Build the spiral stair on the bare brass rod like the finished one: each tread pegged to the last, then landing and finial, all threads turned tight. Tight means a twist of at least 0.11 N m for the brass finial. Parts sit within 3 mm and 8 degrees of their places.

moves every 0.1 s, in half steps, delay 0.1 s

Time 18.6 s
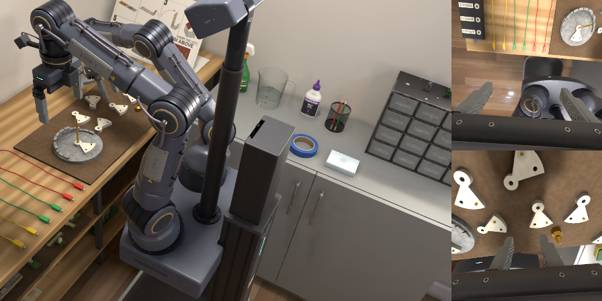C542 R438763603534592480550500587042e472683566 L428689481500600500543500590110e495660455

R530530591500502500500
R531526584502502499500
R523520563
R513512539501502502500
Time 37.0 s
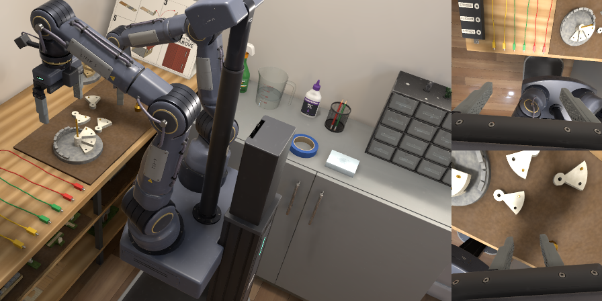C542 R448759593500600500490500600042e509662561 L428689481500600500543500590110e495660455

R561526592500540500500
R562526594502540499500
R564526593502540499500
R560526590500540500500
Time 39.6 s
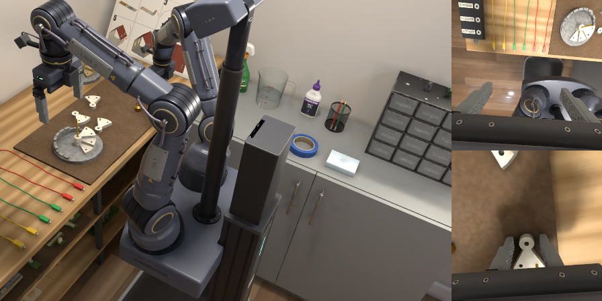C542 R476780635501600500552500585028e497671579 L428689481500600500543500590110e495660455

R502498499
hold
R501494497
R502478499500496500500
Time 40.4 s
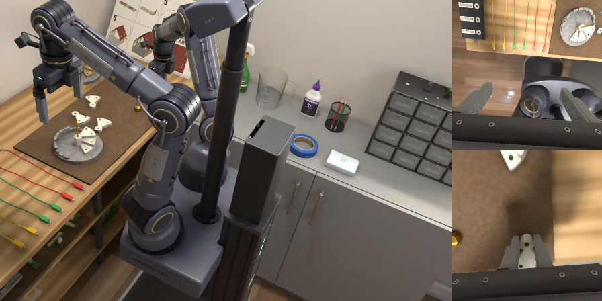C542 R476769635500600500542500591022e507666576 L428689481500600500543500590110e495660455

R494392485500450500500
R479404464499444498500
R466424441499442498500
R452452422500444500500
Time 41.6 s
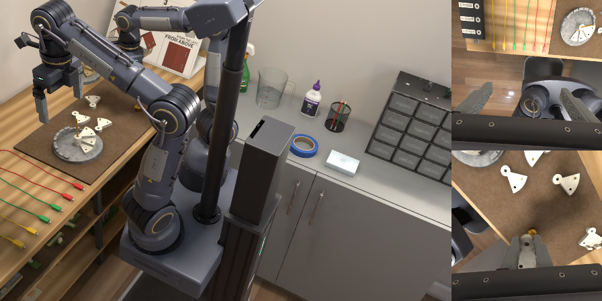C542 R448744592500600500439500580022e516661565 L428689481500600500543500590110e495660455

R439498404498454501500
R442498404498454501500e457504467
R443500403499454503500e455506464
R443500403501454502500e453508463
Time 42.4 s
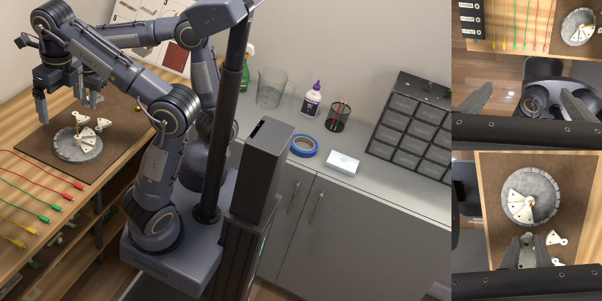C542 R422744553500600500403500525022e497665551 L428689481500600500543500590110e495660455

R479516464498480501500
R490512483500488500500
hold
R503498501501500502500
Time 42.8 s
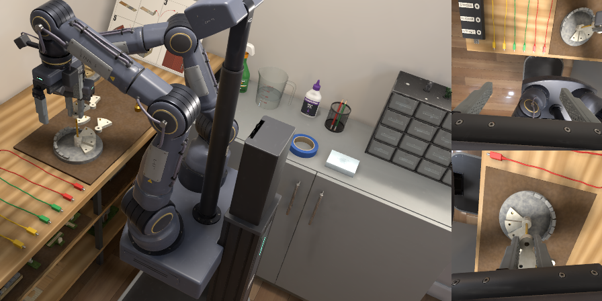C542 R418747546501600500401501512022e493667549 L428689481500600500543500590110e495660455

hold
hold
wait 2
R503500501
R504500502
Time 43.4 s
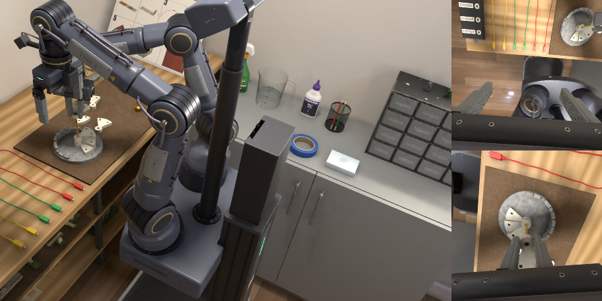C542 R418747546500600500401500513022e493667549 L428689481500600500543500590110e495660455

hold
hold
hold
R502506499
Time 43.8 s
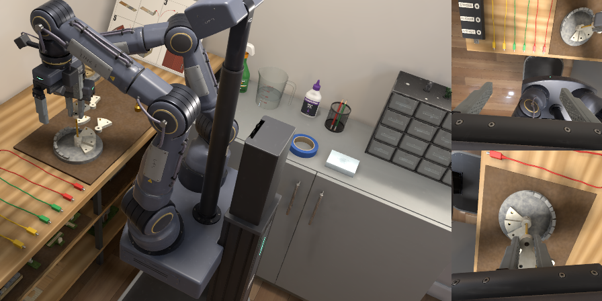C542 R418747547500600500401500513022e494667549 L428689481500600500543500590110e495660455

R502516499
R502522499
R503528501
R503544501
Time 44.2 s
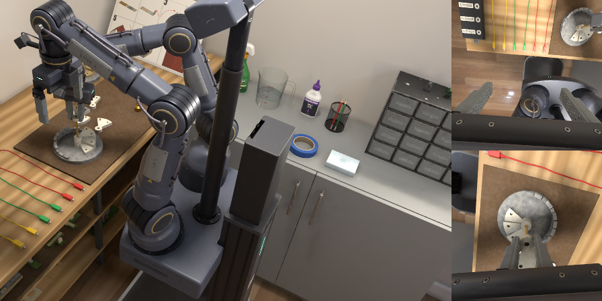C542 R418751546500600500401500513022e492667549 L428689481500600500543500590110e495660455

R503560501
R503562501
R503552501
R503534501
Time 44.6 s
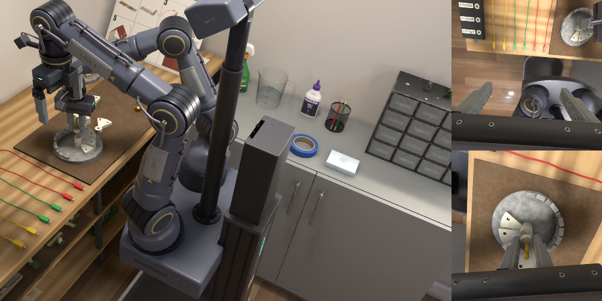C542 R418764546500600500401500513022e488669548 L428689481500600500543500590110e495660455

R503520501
R501512502
R503510501e493502492
Re496502493
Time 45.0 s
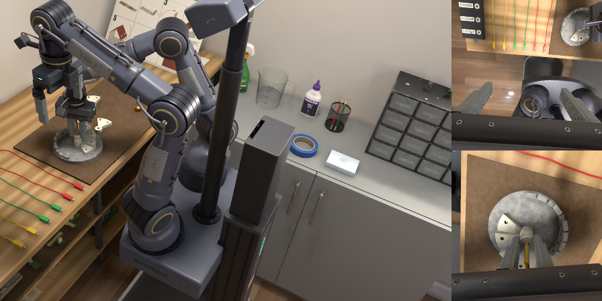C542 R418767546500600500401500513022e487670548 L428689481500600500543500590110e495660455

R503502501500500500500
hold
hold
R503498501
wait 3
R503498501500500500512
hold
hold
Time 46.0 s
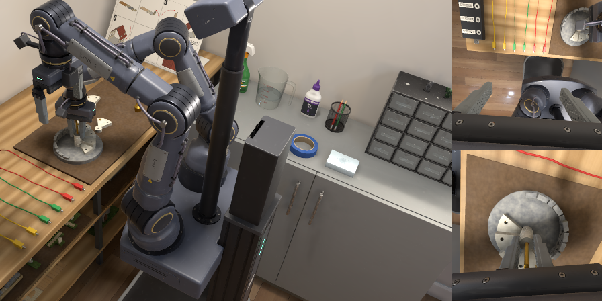C542 R418767546500600500401500513022e487670548 L428689481500600500543500590110e495660455

hold
hold
hold
R502492499500500500508
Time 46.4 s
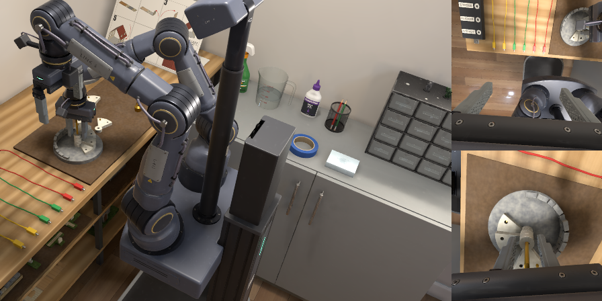C542 R418767547500600500401500513034e487670548 L428689481500600500543500590110e495660455

R502474499
R501448502
R501418502
R509412516
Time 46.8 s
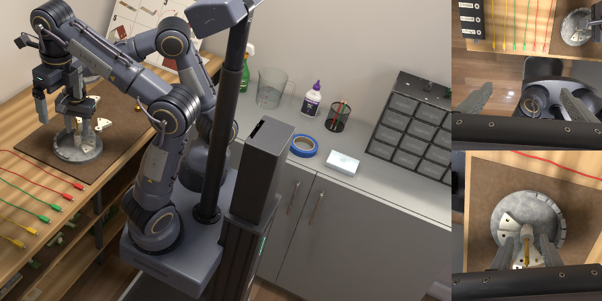C542 R418760547500600500401500513042e490668549 L428689481500600500543500590110e495660455

R526442548500504500500
R536486574500510500500
R537536578500512500500e517494525
R532570567500512500500
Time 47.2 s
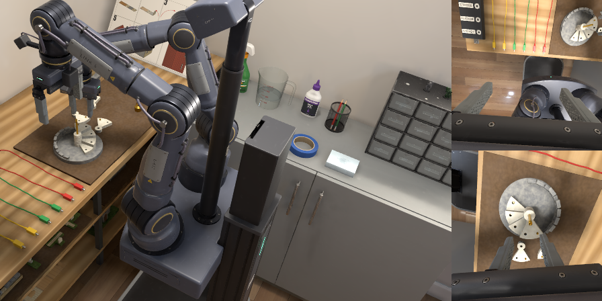C542 R423751557500600500401500517042e497665555 L428689481500600500543500590110e495660455

R530584559500510500500
R524576549500508500500
R519558536500508500500
R513538522
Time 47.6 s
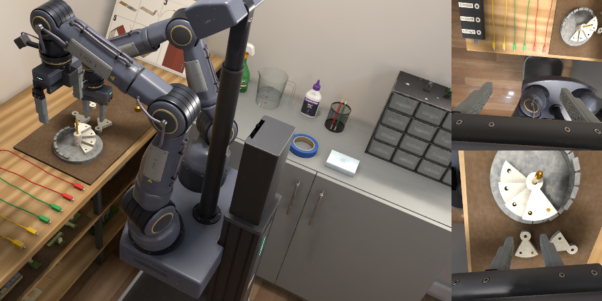C542 R429768569500600499403500524042e493667559 L428689481500600500543500590110e495660455

R508516509
hold
hold
hold
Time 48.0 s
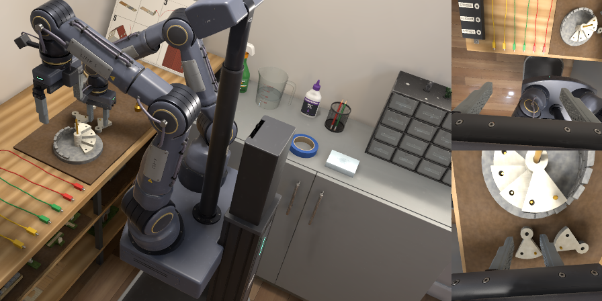C542 R430771571500600499403500525042e493667559 L428689481500600500543500590110e495660455

hold
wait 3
R501516497
R501534497
R501540497
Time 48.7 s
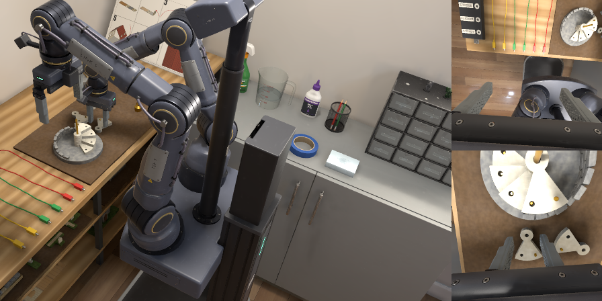C542 R430775571500600499403500525042e491668559 L428689481500600500543500590110e495660455

R502536499500500500460
R503522501500500500460
R503506501501500502460
R502498499501500502464
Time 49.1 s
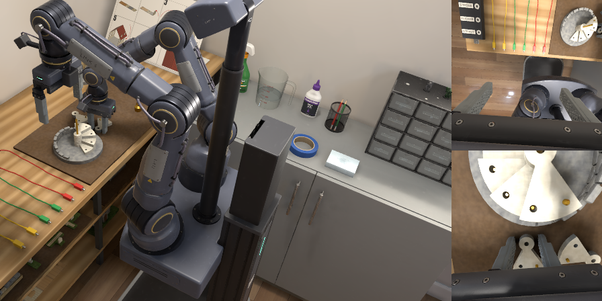C542 R430780571500600500403500525023e488670559 L428689481500600500543500590110e495660455

hold
hold
R500496500
R502480499500498500500
R502460499500492500500e520490495
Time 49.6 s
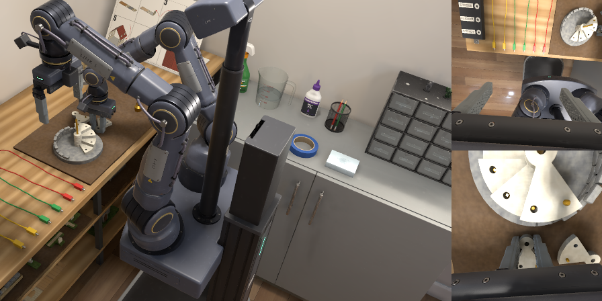C542 R429779571500600500403500525022e489669559 L428689481500600500543500590110e495660455

R503438501500482500500
R503422501500474500500
R500404500500468500500
R501402497500464500500
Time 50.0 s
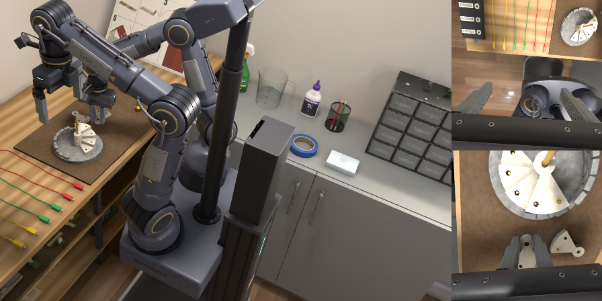C542 R430765571500600500401500511022e497666561 L428689481500600500543500590110e495660455

R495402484500460500500
R487414466500456500500
R474440441502456499500
R466470423502460499500e473504470
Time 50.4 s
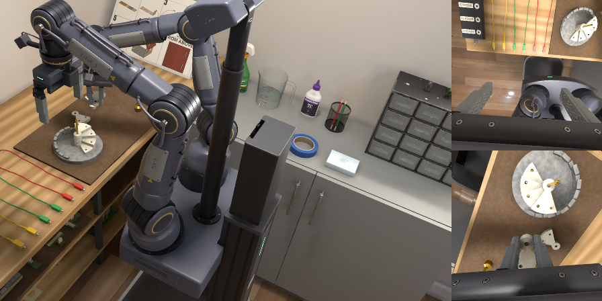C542 R427746566499600500402499481022e502664561 L428689481500600500543500590110e495660455

R464492415500464500500e465508465
R469502423498468501500e467510471
R477512444498476501500
R486516464500484500500
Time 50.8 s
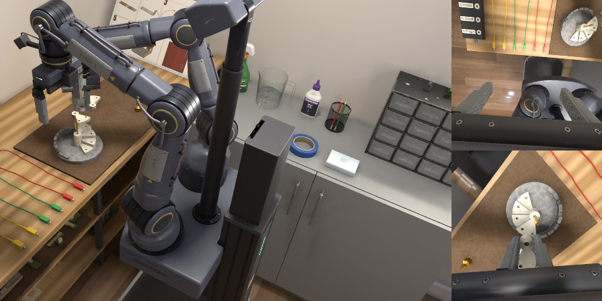C542 R420745550500600500410500457022e495666555 L428689481500600500543500590110e495660455

R494512482500492500500
hold
hold
hold
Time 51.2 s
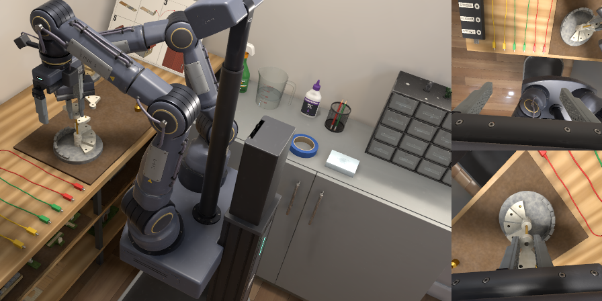C542 R418747546500600500412500452022e493667554 L428689481500600500543500590110e495660455

hold
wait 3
R501506502
R501514502500498500500
R503520501
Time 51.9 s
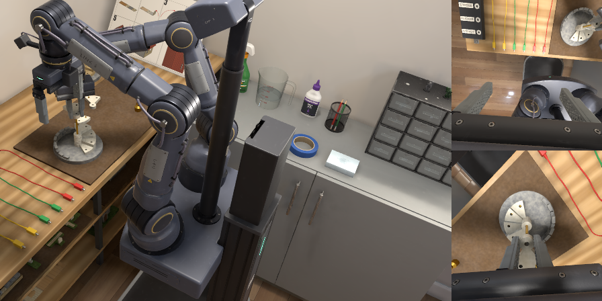C542 R418748547500600500412500452022e493667554 L428689481500600500543500590110e495660455

R503524501
R503538501
R501552502500502500500
R501550502
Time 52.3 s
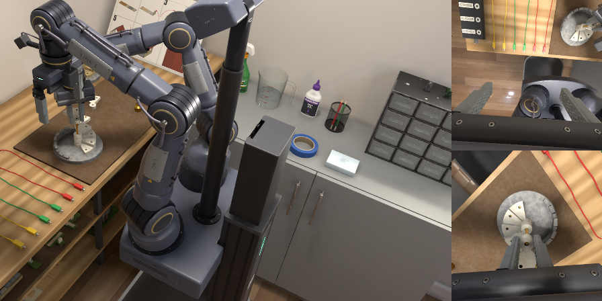C542 R418755547501600500413500451022e490668554 L428689481500600500543500590110e495660455

R502540503
R502526503
R502516503501500502500
R502512503
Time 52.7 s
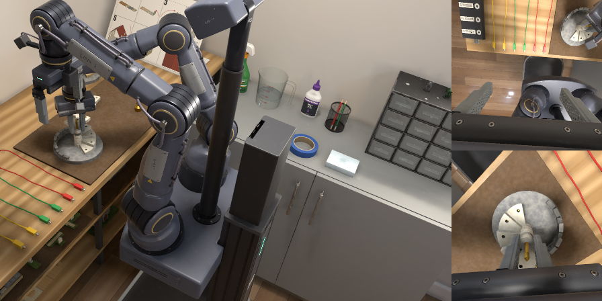C542 R418763547501600499412500452022e488670554 L428689481500600500543500590110e495660455

R502510503
R502506503
hold
hold
R503498501500500500500
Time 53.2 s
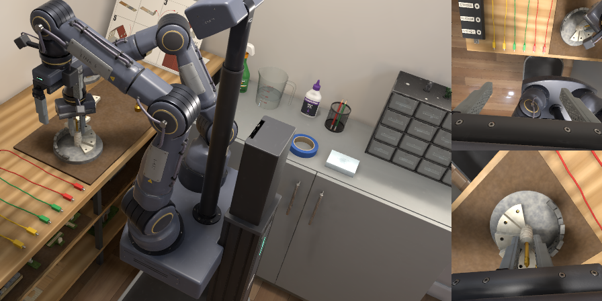C542 R418764547500600499412500452022e487670554 L428689481500600500543500590110e495660455

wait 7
R503498501500500500512
hold
hold
hold
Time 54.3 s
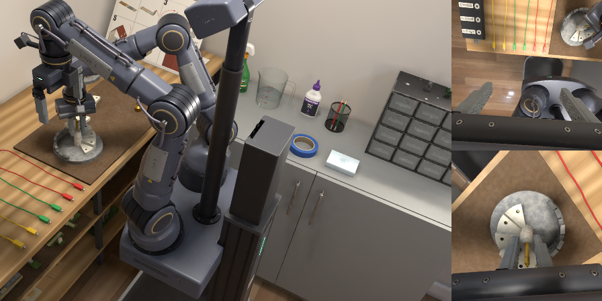C542 R418764547500600499412500452034e488670554 L428689481500600500543500590110e495660455

R502494499500500500508
R500478500
R501458502501500502500
R502432508
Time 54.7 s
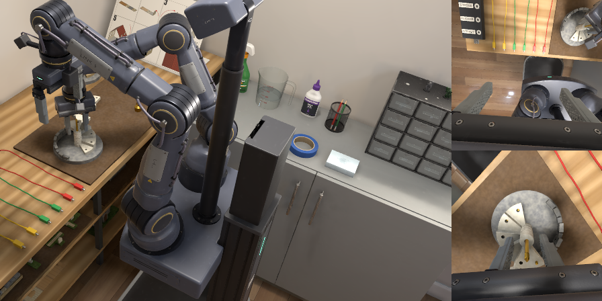C542 R418760547500600499412500452042e489669555 L428689481500600500543500590110e495660455

R502420520500502500500
R501444553500508500500
R501482585500512500500
R501518601500514500500
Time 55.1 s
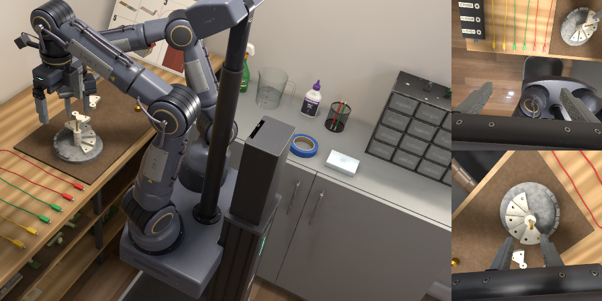C542 R418749557500600499410500456042e493667559 L428689481500600500543500590110e495660455

R503538600500516500500e487510526
R504548597500516500500
R502548594502514499500
R502548594502514499500
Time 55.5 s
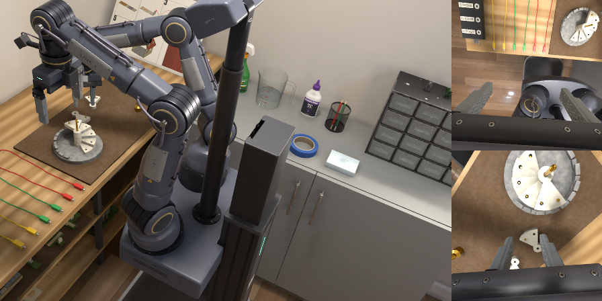C542 R418758578500600499406500466042e490670565 L428689481500600500543500590110e495660455

R503550596501516502500
R503548591501516502500
R502542582500512500500
R500530563500510500500
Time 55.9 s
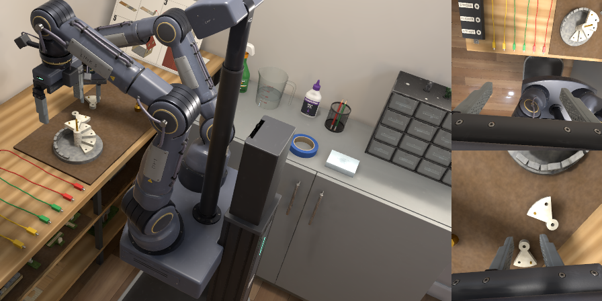C542 R419768597500600499403500477042e485675573 L428689481500600500543500590110e495660455

R501520541
R502510520501504502500
hold
R502498499
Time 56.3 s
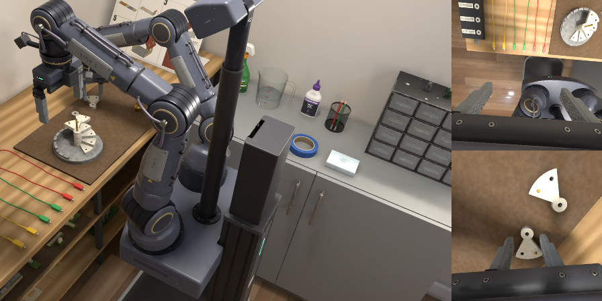C542 R419771603500600499402500480042e483677576 L428689481500600500543500590110e495660455

hold
hold
hold
R501498497
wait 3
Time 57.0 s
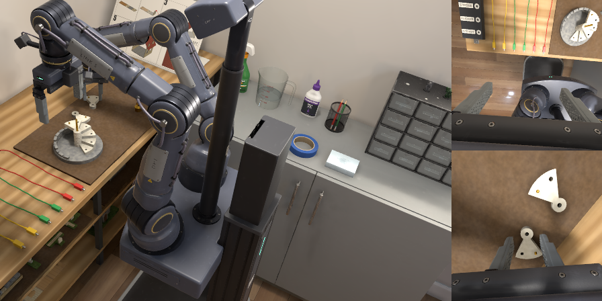C542 R418771603500600499402500480042e483677576 L428689481500600500543500590110e495660455

R501516497e488506495
R501532497500498500500
R502540496
R502536499500500500460
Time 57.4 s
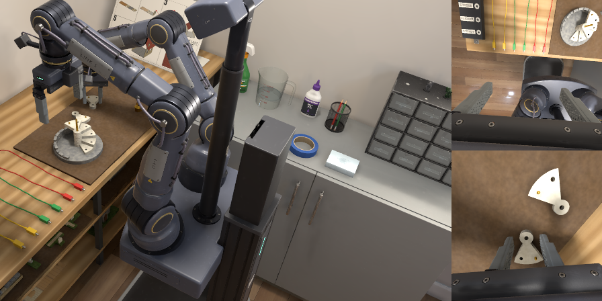C542 R418776602500600499402500479042e481678575 L428689481500600500543500590110e495660455

R502522499500500500460
R502506499500500500460
hold
R502498499500500500474
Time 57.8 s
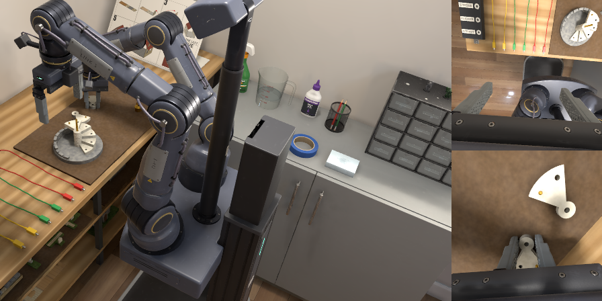C542 R418780602500600499402500479022e480680576 L428689481500600500543500590110e495660455

hold
R502496499
R503480501501496502500
R503458501501492502500
R502430499500484500500
